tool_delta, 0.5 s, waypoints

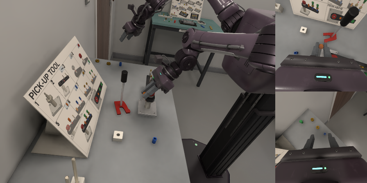R -15 378 953, -41 84 36, 67 1 74, 48. L 96 443 553, -59 80 -9, -15 0 99, 15. Base. Camera 584, 9 62 78, 99 -14 0

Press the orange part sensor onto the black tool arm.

R500501500500500501500 L449584451488500516485 B500500500
